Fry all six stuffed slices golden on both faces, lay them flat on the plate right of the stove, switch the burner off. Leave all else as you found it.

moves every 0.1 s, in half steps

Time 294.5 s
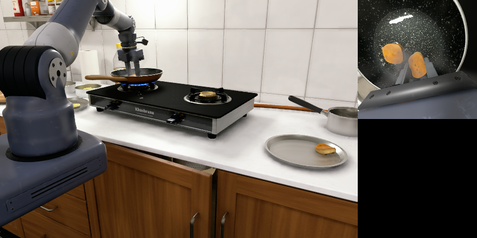C519 R450561564507599512585500448037e435479475

R523444478502506501500
R542448459500510500500
R560458443500514500500
R576472430501518498500
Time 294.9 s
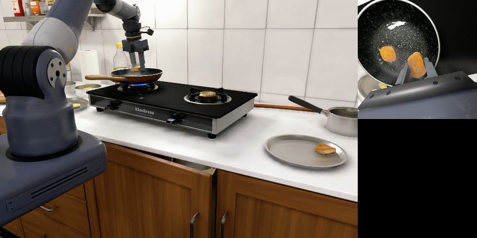C519 R459550557508599512581500442037e439469468

R589486418501520498496
R594498414501520498500
R594506414501520498500
R594512414501522498500
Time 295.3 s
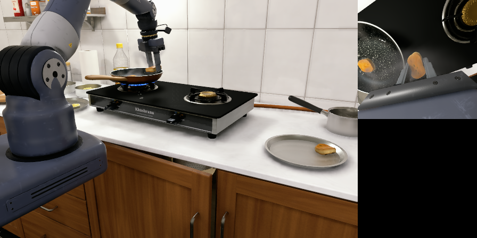C519 R479549539511599512572500430034e446459457

R593514416501522498500
R594514414501522498500
R594514417501522498500
R595516415501522498500
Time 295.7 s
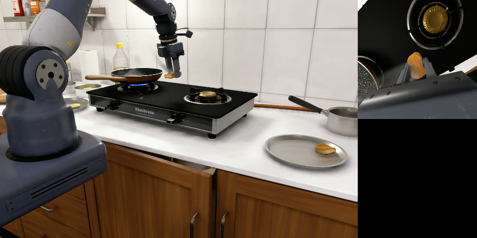C519 R500553521514598511559501419033e454455448

R594516414501522498500
R594514414499522497500
R593514416499520497500
R594516417501520498500
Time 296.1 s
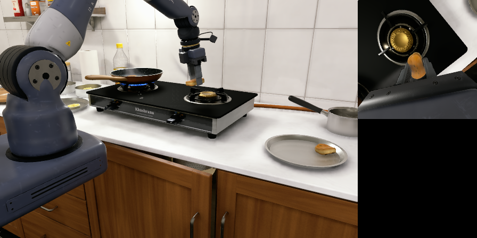C519 R521556502516598509545500411033e463455441

R593518416501522498500
R593520416499522497500
R592524417499522497500
R592528417499522497500
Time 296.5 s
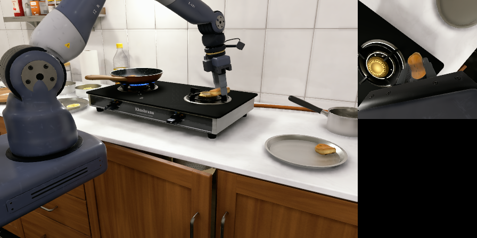C519 R542561484518598506529500404033e473458435

R591530419500520496496
R591532419502520496500
R589532418501520498500
R591532419499522497500
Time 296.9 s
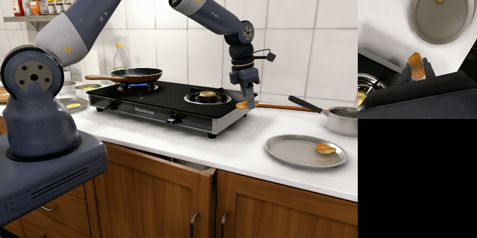C519 R562569466521598504514501401030e486466430

R591532419499522497500
R591532419499520497500
R589532418499520497500
R591532419499522497500
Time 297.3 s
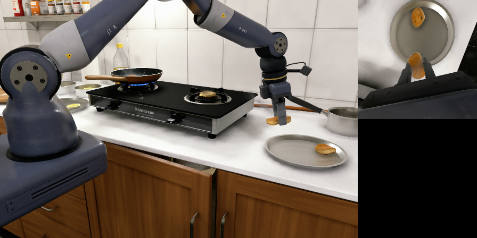C519 R582577448522598499498500400030e498478423

R590532421500522496500
R579528429500518496500
R566524440499514497500
R548516457501510498500
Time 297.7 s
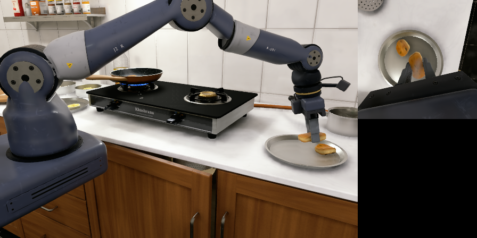C519 R600583432523597496484500401030e509495417

R528508472501508498500
R512500486
R502500496
hold
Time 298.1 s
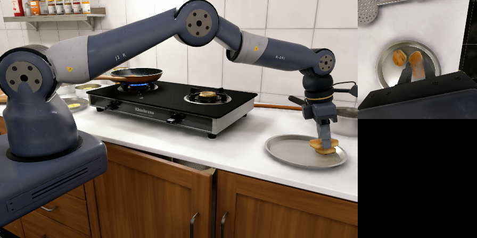C519 R604585429523597496480500402030e511501415

hold
hold
hold
R496496503
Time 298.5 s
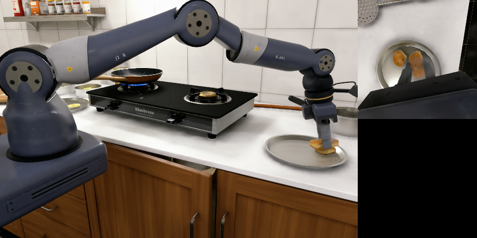C519 R604585429523597496480500402030e511501415

R494496503
hold
hold
R498498499
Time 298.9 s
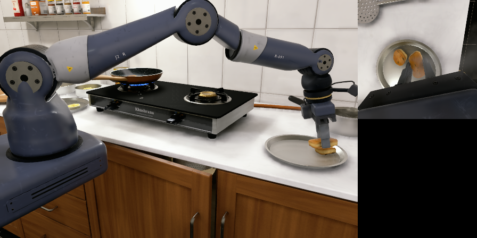C519 R604585429524597496480500402030e511500415

hold
R498502499
R498512499
R498524499
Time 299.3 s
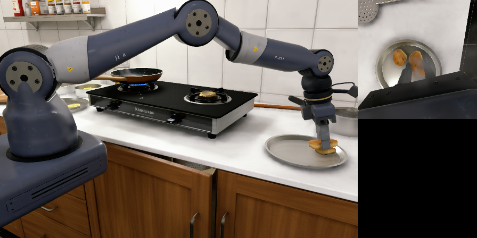C519 R604586429523597496480500402030e511501415

R498538499
R498542499
R498532499
R498520499500500500515
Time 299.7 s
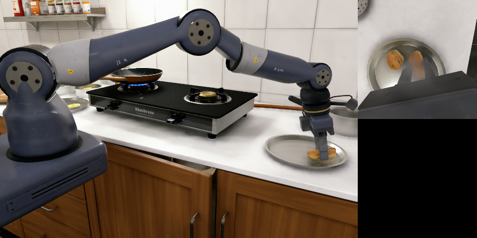C519 R604595429523597496480500402030e512506415

R498508499
hold
hold
hold
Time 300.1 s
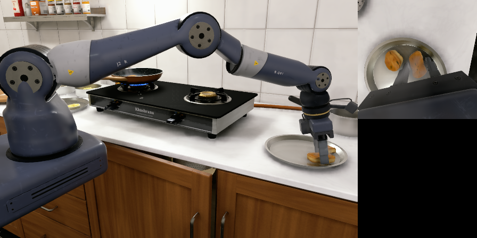C519 R604596429523597496480500402045e512507415

hold
R497488501
R494476503500500500517
R482464513500496500500
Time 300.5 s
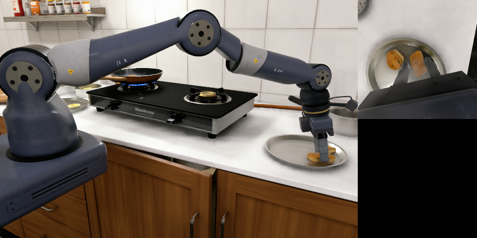C519 R603594429523597496480500402046e512505415

R468454526500494500500
R449450545500490500500
R433450562500486500500
R420454573500482500500
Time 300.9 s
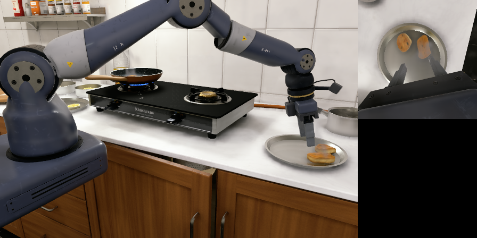C519 R594584439524597497488500401062e505489420

R413458578500482500500
R411462582500482500500
R411462582500480500500
R409460581500480500500
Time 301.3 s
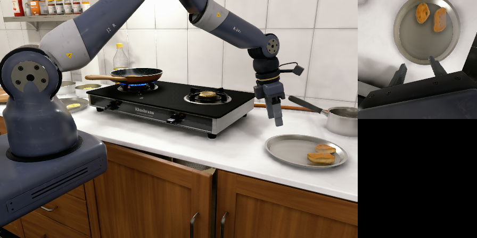C519 R575575457524597501502500400062e493473427

R410460579500480500500
R411460582501480503500
R411460582501482503500
R412464580500482500500
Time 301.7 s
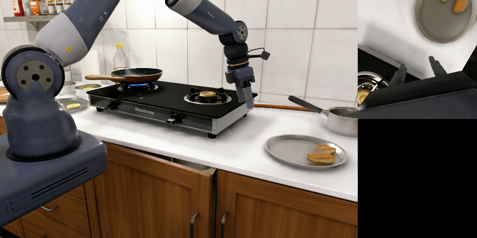C519 R555567475524597504517500401062e481463433

R411466582500480500500
R411472582502480501500
R410476584502480501500
R410480584499480502500
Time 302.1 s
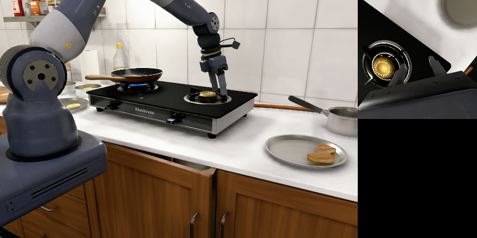C519 R536560494523597508532500405062e469457439

R410482584499480502500
R411482582502480501500
R411482582502480501500
R410484584500480500500
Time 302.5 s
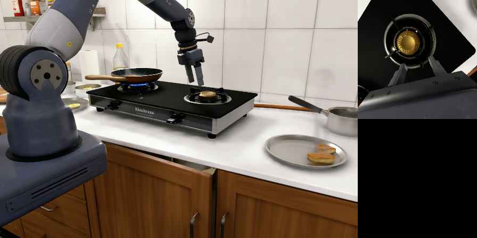C519 R516556513521597511546500411062e460456446

R410484584500480500500
R409484585502480501500
R410484584502480501500
R411482582502480501500
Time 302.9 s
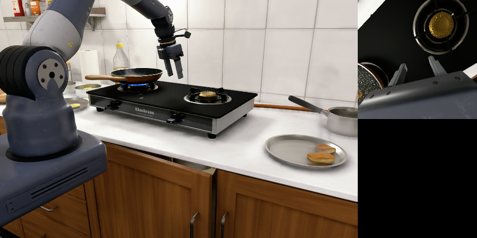C519 R496553532520597514559500419062e451458454

R411482582500480500500
R410484584500480500500
R409488585502480501500
R410490584502480501500
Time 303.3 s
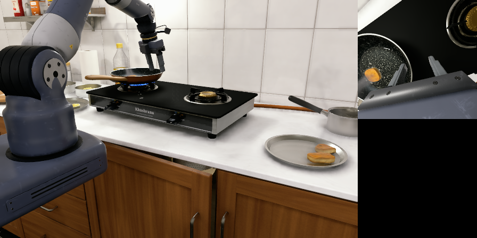C519 R476550551517597517571500429062e443465463

R411494582502480501500
R411502582502480501500
R414510581500482500500
R422512574500484500500
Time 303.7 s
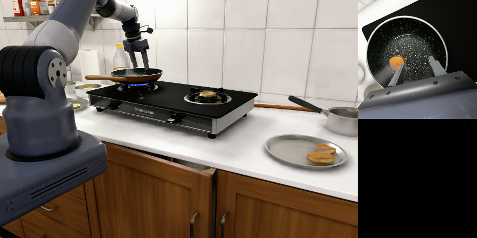C519 R456551570515597519580500440062e436478475

R436512561502484501500
R455508542502488501500
R472506526502494501500
R487502511
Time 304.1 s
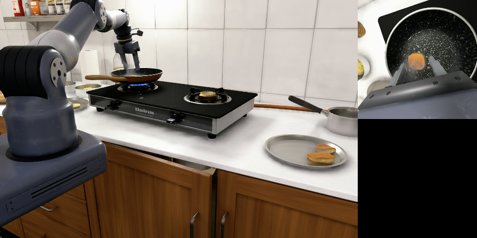C519 R445554580513597520585500448062e431494483

R497500501
hold
hold
hold
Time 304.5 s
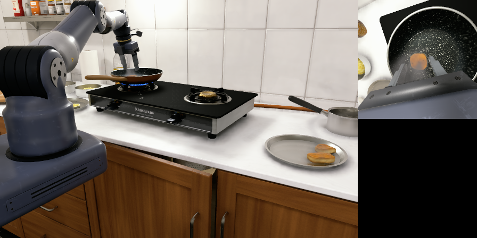C519 R444554580512597521585500448062e431495483

hold
R503496495
hold
hold
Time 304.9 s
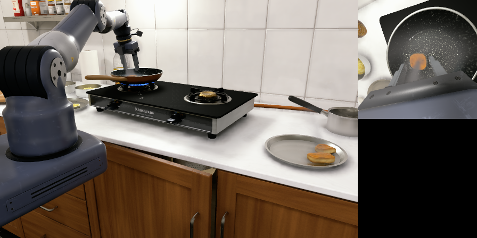C519 R445554580512597521585500448062e431494483

R502498496
hold
hold
R499504497
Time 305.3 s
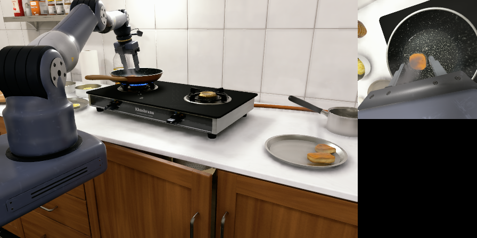C519 R445554580512597521585500448062e431494483

R499512497
R501522498
R501530498
R501534498
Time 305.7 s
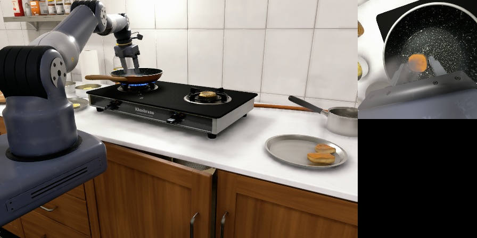C519 R445559580512597520585500448062e431495483

R500530500
R499522497
R499516497
hold
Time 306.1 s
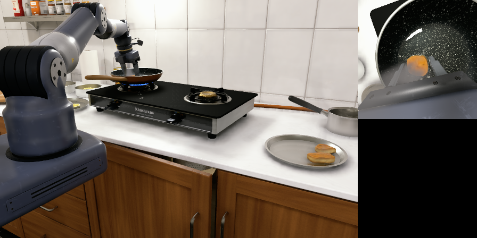C519 R445565581512597521585500448062e431497484

hold
R502498496500500500476
hold
hold
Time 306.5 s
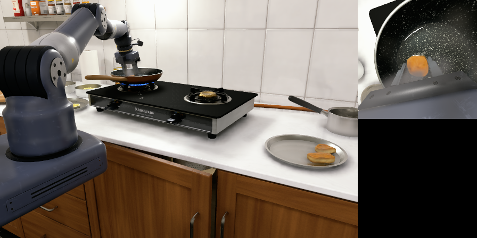C519 R445565581512597520585500448047e431497484

hold
hold
hold
hold
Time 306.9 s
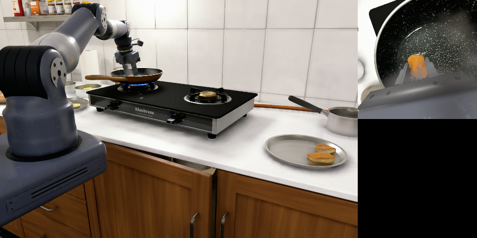C519 R445565580512597520585500448039e431497484

hold
hold
R499492497500500500497
R499486497500500500496
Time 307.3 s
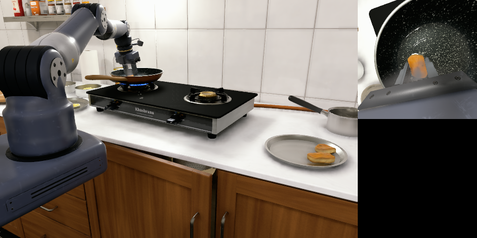C519 R445565581512597520585500448036e431497484

R500474496
R502466496
R502476496
hold
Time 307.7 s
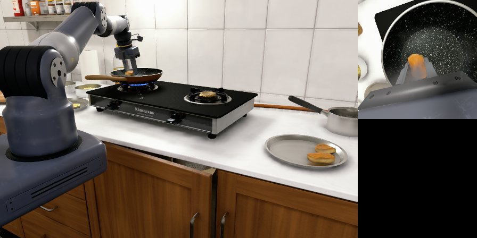C519 R445560580512597520585500448035e431496484

R500498496500500500503
hold
R501496498
R501496498503500499497
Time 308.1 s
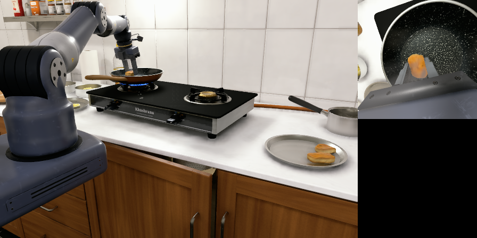C519 R445560580512597520585500448039e431496484

hold
R500496496500500500500
hold
hold
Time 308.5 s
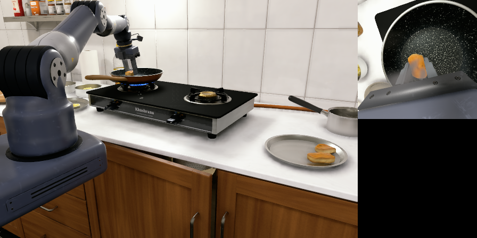C519 R445560580513597521585500448036e431495483

R506476489500502500500
R515454481500504500500
R534446466500506500500
R552456453500510500500
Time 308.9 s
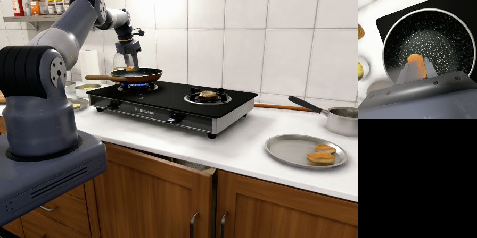C519 R448553577513597520584500445036e433488480

R572468437500516500500
R582480426500520500497
R591488419500520500500
R591494419500520500500
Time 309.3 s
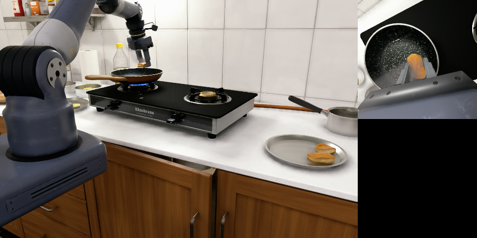C519 R466548562516597519576500435034e440471469

R592498420500522500500
R591502419500520500500
R591508419500520500500
R591510419500520500500
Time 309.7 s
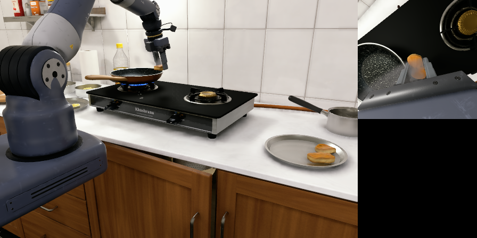C519 R486549545518597516564501424034e448463460

R592512420498522499500
R592514420498522499500
R592516420500520500500
R591516419500520500500
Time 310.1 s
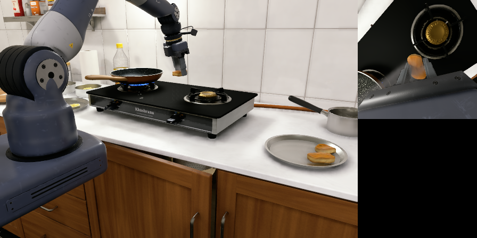C519 R507552528520597513551500414034e456460452

R591514419500520500500
R592514422500520500500
R592514422498520499500
R590516421499520497500
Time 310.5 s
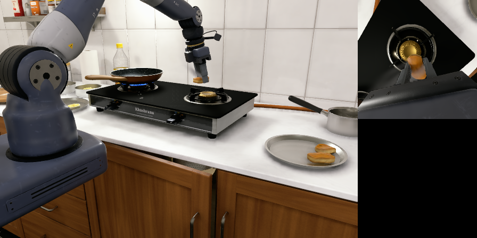C519 R527556511522597509538500407033e466460446

R589518423501520498500
R590522421500522500497
R589528423500520500500
R588534424500520500500
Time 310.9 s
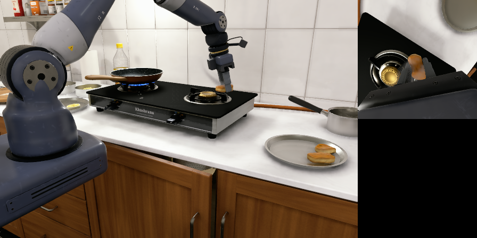C519 R547561494523597506523501403031e476464441

R585538425498520499500
R584542427498520499500
R583544429501518498500
R584546427501518498500
